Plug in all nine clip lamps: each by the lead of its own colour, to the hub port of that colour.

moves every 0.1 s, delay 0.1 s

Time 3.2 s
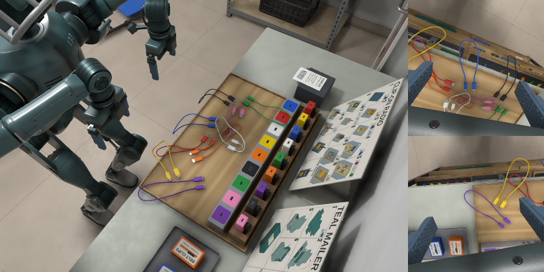C558 R438699381499600500540500592110e380656334 L466708450500600500540500592110e464666525

hold
R501499499500503501500 L502497501
R502498497501507502500 L505491503499499501500
R504496495503514504500 L510482506496497505500
R506495493505521506500 L515473509492494511500
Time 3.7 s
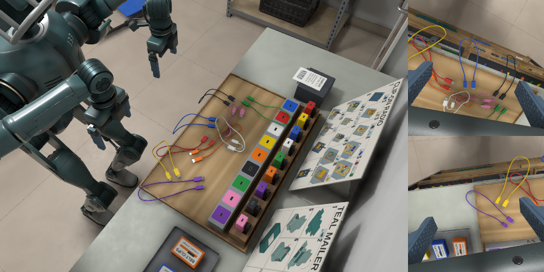C558 R438699380497600501547500588110e381656334 L468705451499600499539502592110e463666525

R508493492507528508500 L516469509487490516500
R509493492509534509500e502499502 L514469508484487520500
R509493493510537508500e498499500 L513471506483487522500
R509492493511537506500e495502496 L512473505483487522500
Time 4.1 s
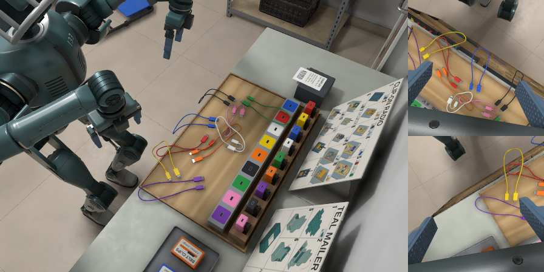C558 R442696377488598516582500558110e382656335 L474692455475594476520529594110e462669532

R510492493512536504500e491504493 L512474505483486522500
R511493494513536503500e487505491 L513474505483486522500
R512493494513537501500e482505490 L514475506483487522500
R512492494513537499500e478505489 L516475506483487522500
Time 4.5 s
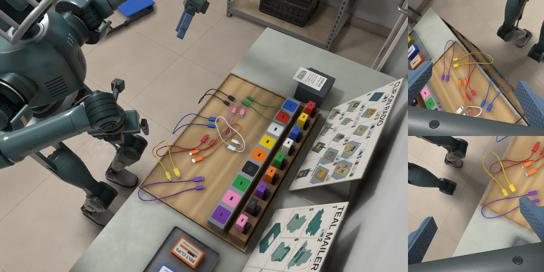C558 R447692375498592539600500505110e378657332 L480680457455571446486555583110e461674538

R513492493513536497500e475506488 L519474508483487522500
R513492492513536495500e472506489 L522473510483486522500
R514492491512537493500 L525473512485487520500
R514492490510537492500 L528473515487490517500
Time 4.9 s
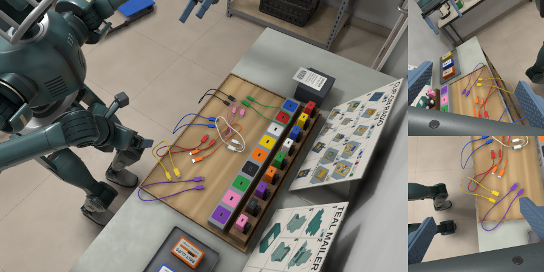C558 R454688371533581549583500444110e364660326 L490667462451533419447563558110e459681543

R514491489509536491500 L524478513491493511500
R515491487508536490500e473497499 L516487509496497505500
R514491486507536489500e476490504 L508493504498499502500
R513490486505535488500 L503497501
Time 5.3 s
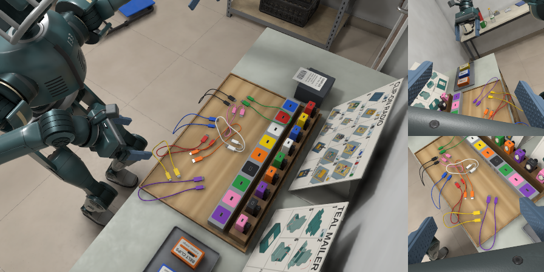C558 R460684365567568529540499408110e353659325 L498660467453520414437561548110e461681541

R511490486503533488500e489484509
R510491486502531489500e499488507
R510492484501530490500e510493504
R511491483499529490500e519498502
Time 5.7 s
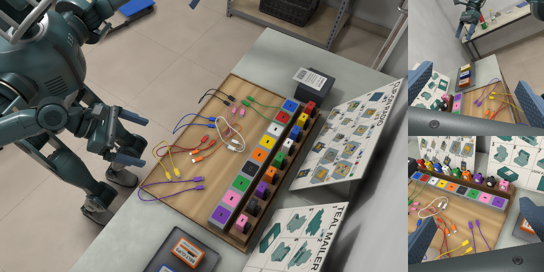C558 R465681359583555494493499400110e352654328 L498659467453519414437561548110e461680541

R510490484498528489500e523497503
R507491487499521491500
R504494492499513495500
R502498495499507498500
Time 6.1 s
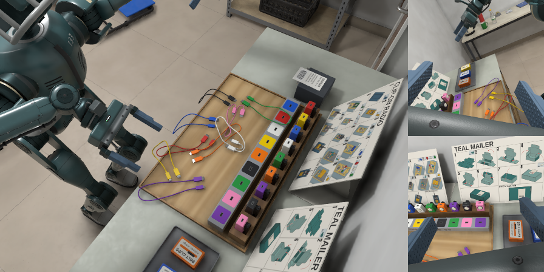C558 R468677353583544466462500407110e359652331 L498659467453519414437561548110e461681541

hold
hold
hold
R500501500 L500501500
R500505500e499505500 L500505500e499502500
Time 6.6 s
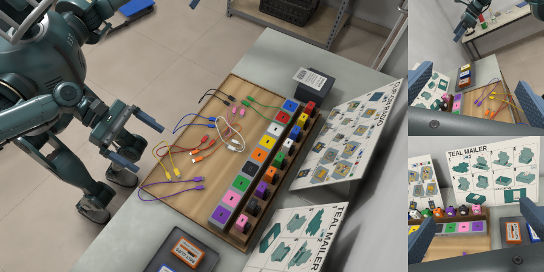C558 R469677353582544464460500408110e360651331 L498659467453519414437561548110e461681541

R500512500e499512500 L500512500e499509500
R500517500e499519500 L501518501e500518500
R500522500e500522499 L501523501e500522500
R500527500e501523498 L500527500e500524502
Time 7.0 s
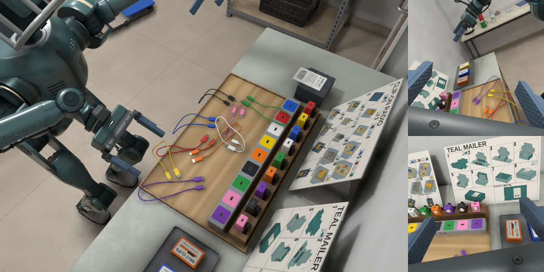C558 R469684353583544464460500408110e360656331 L499666467453519414437561548110e460685541

R500525500e500521499 L499524499e500522501
R500522500e500521500 L500522500e500521500
R500520500e500521500 L500520500e500521499
R500520500e500521500 L500520500e500520499
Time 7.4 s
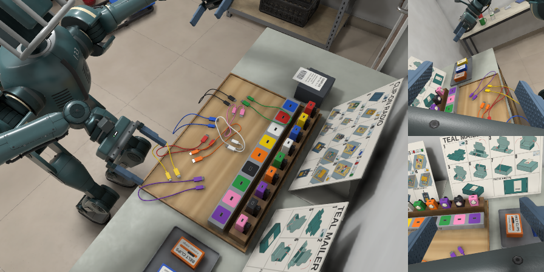C558 R469696353582544464460500408110e360668331 L498678467453519414437561548110e460697541

R500521500e500521500 L500521500e500521500
R500520500e500521500 L500521500e500521500
R500520500e500521500 L500520500e500520500
R500520500e500521500 L500520500e500521500
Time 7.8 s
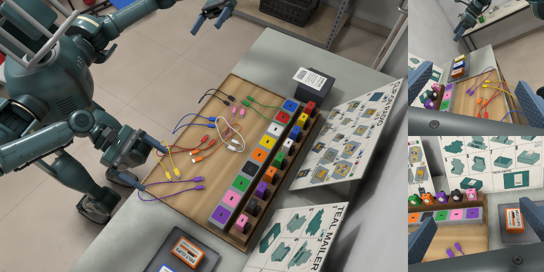C558 R469704353583544464460500408110e360676331 L499686467453519414437561548110e460704541

R500521500e500521500 L500521500e500521500
R500520500e499520500 L500520500e500520499
R500516500e499519501 L500515500e501518498
R500509500e499513501 L500509500e501513498
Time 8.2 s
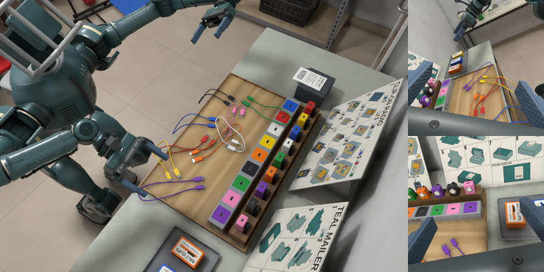C558 R469714353583544464460500408110e360687331 L499696467453519414437561548110e460716541

hold
hold
hold
hold
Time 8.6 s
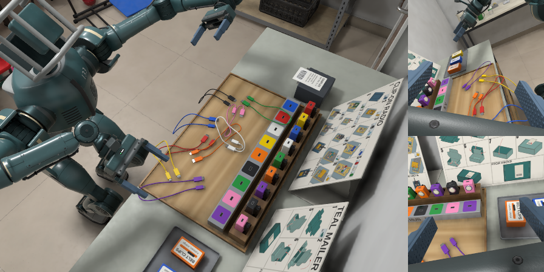C558 R469714353583544464460500408110e360688331 L498696467453519414437561548110e460717541

L500501500
hold
B501502499
B503506499
B504510498
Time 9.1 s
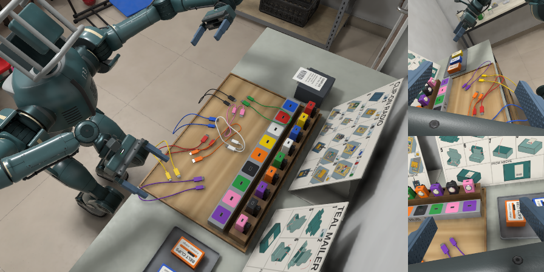C558 R469714353582544464460500408110e361688332 L499696467453520414437561548110e462717541

B505514497
B507517496
B509520495
B510523495
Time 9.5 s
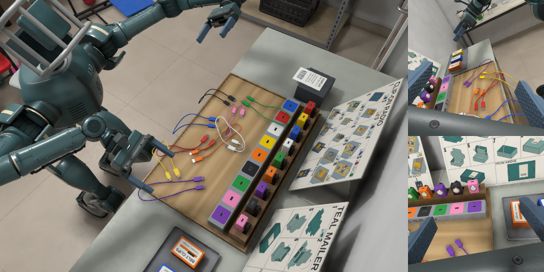C558 R474714358582544463459500409110e365688337 L505696471452520414438561549110e468717546

B511525494
B512528494
B513531493
B514533492
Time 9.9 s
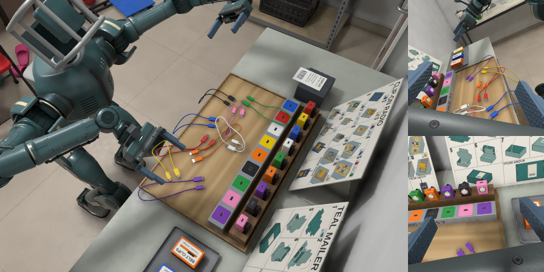C558 R482714365581544461457500410110e373688346 L515696478451520415439561550110e480717553

B515534492
B516535492
B516536492
B516537491
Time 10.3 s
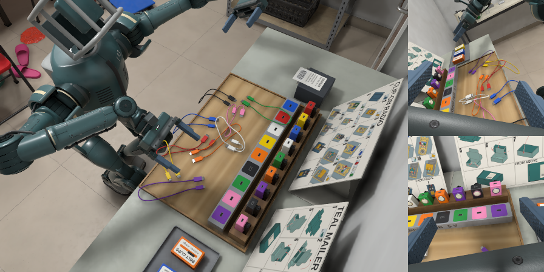C558 R492714373580544459455500411110e383688358 L529696485448520417440561551110e495717561

B516538491
B516538491
B516537492
B516536492
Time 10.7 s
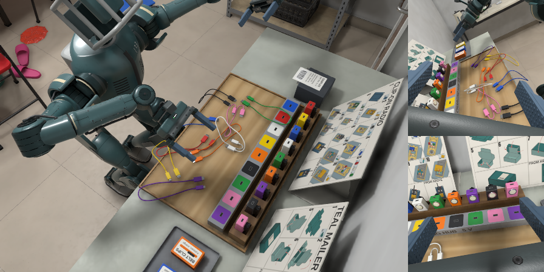C558 R503714382579544457452500412110e393688370 L543696493446519418441561553110e511717570

B515535492
B515533492
B514532493
B513530493
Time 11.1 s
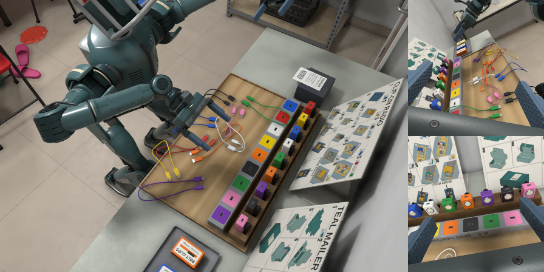C558 R513714389578544455451500413110e401688378 L555696499444519419442561554110e523717576

B512527493
B511525494
B509522495
B508519496
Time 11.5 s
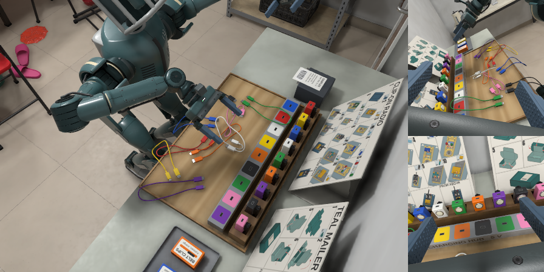C558 R521714395577544454449500414110e410688386 L565696504443520420444561555110e535717582

B507515497
B505512497
B503509498
B502505499
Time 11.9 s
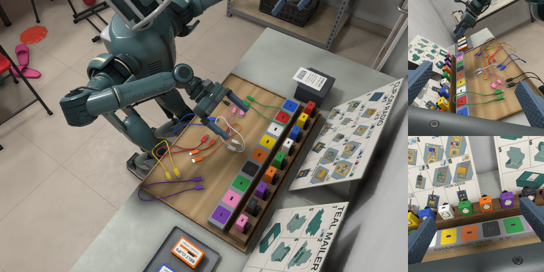C558 R525714398577544453448500415110e415688391 L571697507442519421444561556110e543717585

hold
hold
hold
hold
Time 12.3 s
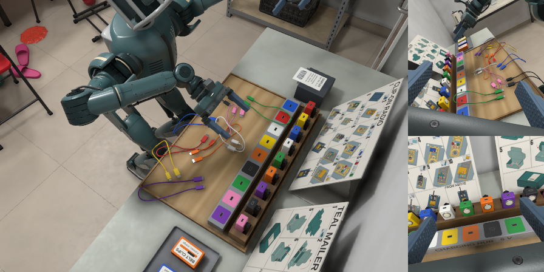C558 R526714399577544453448500415110e415688392 L571696508442519421444561556110e544717586

R501493503501500501460
R504489509502500503460
R510502526506501510460
R516519541511502517460
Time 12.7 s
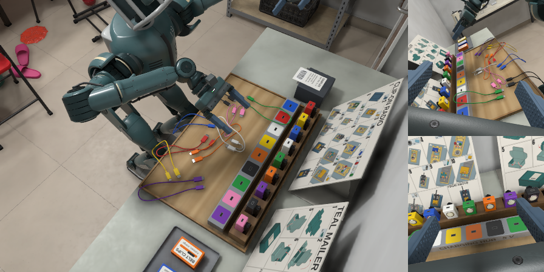C558 R528713404573551455447500415092e420684395 L571696507442520421444561556110e544717586

R519530549515502522460e550482525
R518534549517502525460e554489526
R515534548518503526460
R514533547519503526460
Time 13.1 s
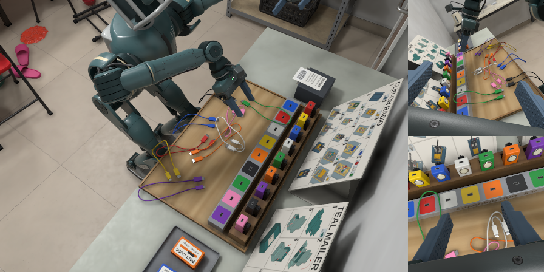C558 R535727426546583468444500417056e444679407 L571696508442520421444561556110e544717586

R513532547519502526464
R513531547520502526500
R513531547520503526500
R513531547520503525500
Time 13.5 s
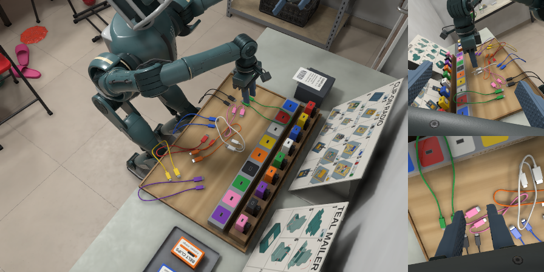C558 R540741447506600495441500419020e468689419 L571696508442520421444561556110e544717586

R513529544518502522500
R513526540515502519500
R512526535512502515500
R510526528510502512500
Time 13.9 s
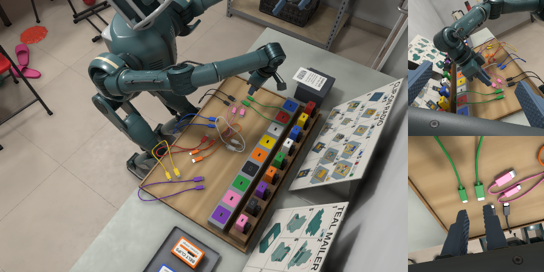C558 R545753466475595518439500421020e486707436 L571696508442520421444561556110e544717586

R506521518507502507500
R503516508503501503500
R502509501
hold
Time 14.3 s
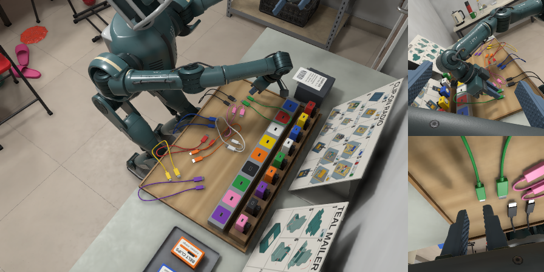C558 R547760471469592525438500422020e490716444 L571696508442520421444561556110e544717586

hold
hold
hold
R497504497
R494510494500501500500
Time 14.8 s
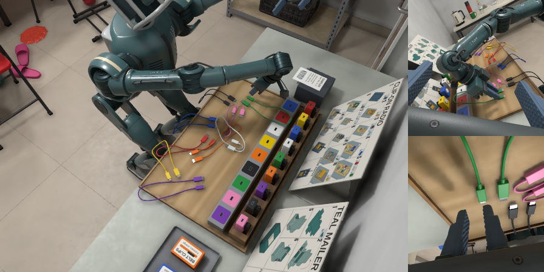C558 R547761471469592524438500422020e490715442 L571696508442519421444561556110e544717586

R495515494500502500500
R498519497501502500500
R499516499
R500510499
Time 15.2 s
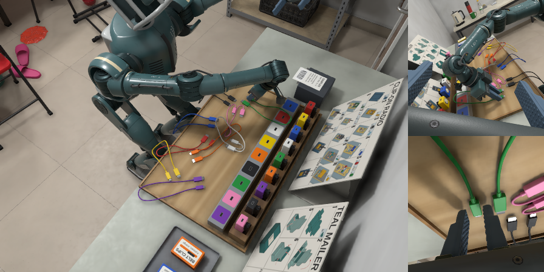C558 R545768469469592526436501423020e489717436 L571697508442519421444561556110e544717586

hold
R500502500
hold
hold
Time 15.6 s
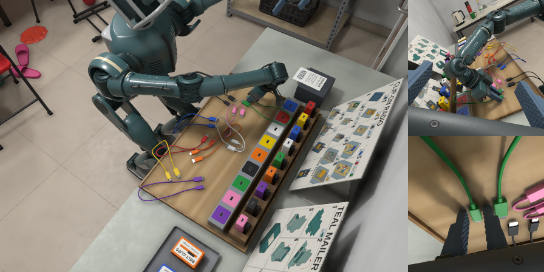C558 R545769469470592526436501423020e489717436 L571696508442519421444561556110e544717586

hold
hold
hold
hold
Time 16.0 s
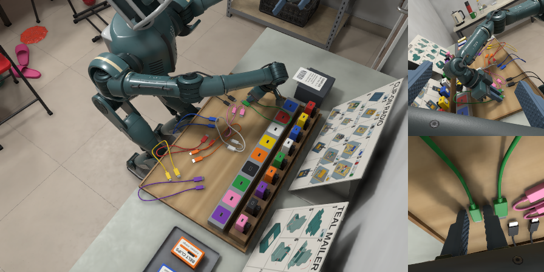C558 R545769469470592526436501423020e489717436 L571696508442519421444561556110e544717586

hold
hold
R500502500500500501480
hold
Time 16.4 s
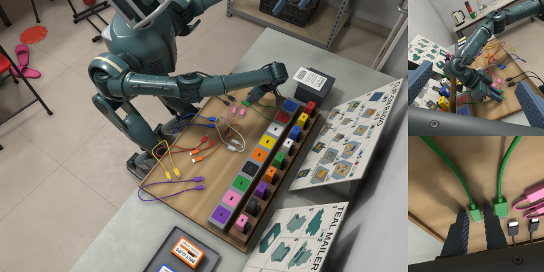C558 R545769469469592526436500423020e489717436 L571696508442519421444561556110e544717586

R501502500500500500500
hold
R501499501
R501492501
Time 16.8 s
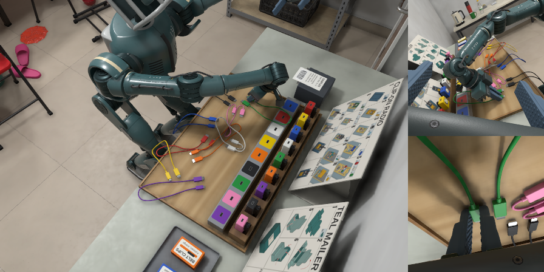C558 R545769469469591526436500423012e489718436 L571696508442519421444561556110e544717586

R498481496498500497500
R494472486495499494500
R489469473491499490500
R484473461488498485500e465457459
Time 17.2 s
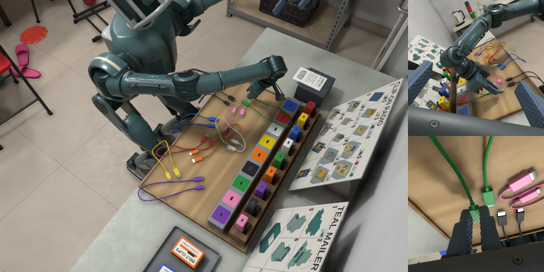C558 R544760465475595521436500423012e486712433 L571696508442519421444561556110e544717586

R480477453485498482500
R478479449482498479500
R479480447481497477500
R481481446480496476500
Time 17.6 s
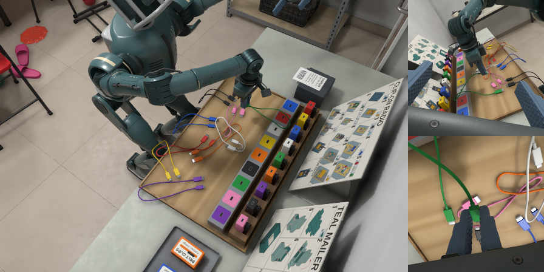C558 R534748440510599493439501421012e461690410 L571696508442519421444561556110e544717586

R486481445480496475500
R494481443480497474500
R506482442480497474500
R523486446481497474500
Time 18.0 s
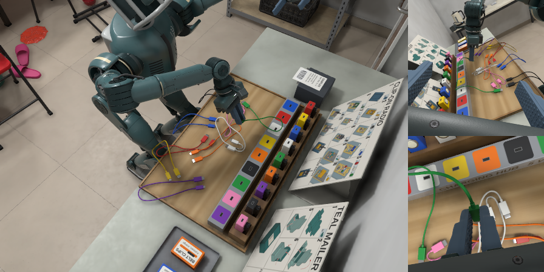C558 R533740414549581467444500417012e439686398 L571696508442519421444561556110e544717586

R538490452482498475500e497509492
R546494458483498477500e513512496
R547497464485498480500e521517496
R541502472489498484500e522520496
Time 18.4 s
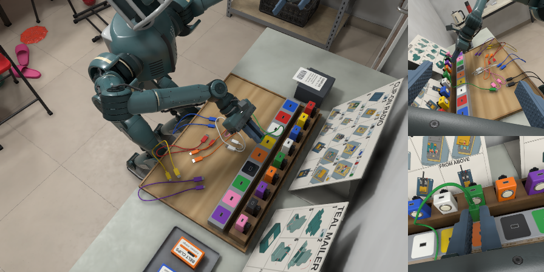C558 R551737396573550454447500415012e442692395 L571696508442520421444561556110e544717586

R532506479493499489500e520520497
R521506487496500494500e514513499
R512505493
hold
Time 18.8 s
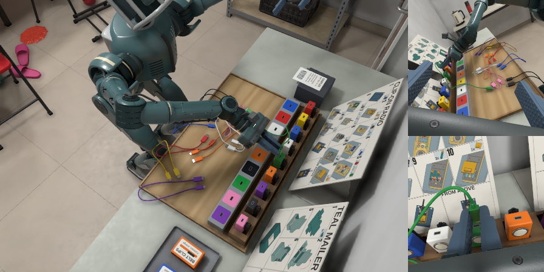C558 R561739389579538452448500415012e449697395 L571696508442520421444561556110e544717586

R502501499500500500500
hold
R500500500
hold
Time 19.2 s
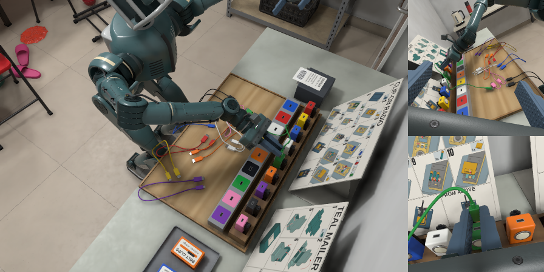C558 R562740389579538452448500415012e449698395 L571696508442519421444561556110e544717586

hold
hold
hold
hold
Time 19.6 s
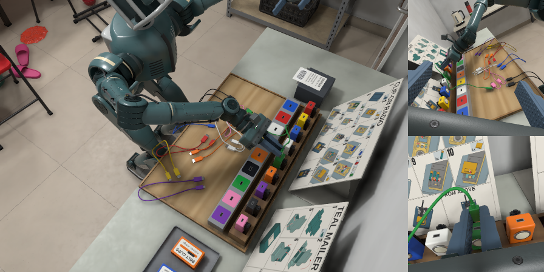C558 R562740389579538452448500415012e449698395 L571696508442519421444561556110e544717586

hold
hold
hold
hold
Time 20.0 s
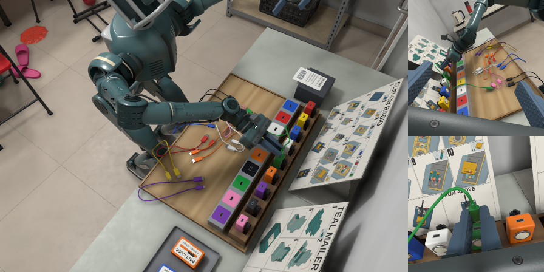C558 R562740389579538452448500415012e449698395 L571696508442519421444561556110e544717586

hold
hold
hold
hold
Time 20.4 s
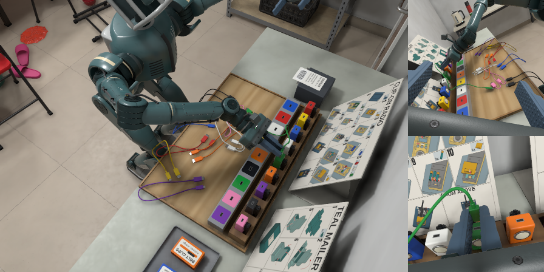C558 R562740389579538452448500415012e449698395 L571696508442519421444561556110e544717586

hold
hold
R501504502501500500500
R502507504
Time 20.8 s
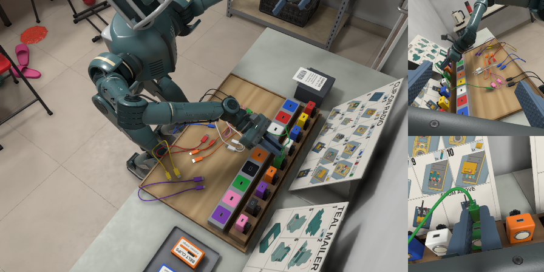C558 R562740389579538452448500415012e449698395 L571696508442519421444561556110e544717586

R502507503501500499500
R501506502
R500506500
R500507500
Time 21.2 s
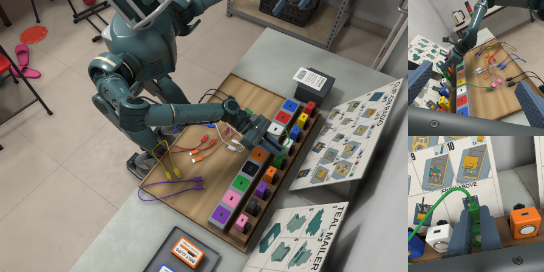C558 R562743390579538452448502415012e450700394 L571696508442519421444561556110e544717586

R500510500
R500513500
R500516500
R500517499
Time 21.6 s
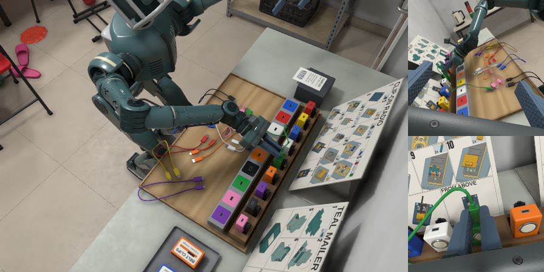C558 R562745390580536452448502415012e451702394 L571696508442519421444561556110e544717586

R500509500e502498502
R500505500
R500502500
R500500500
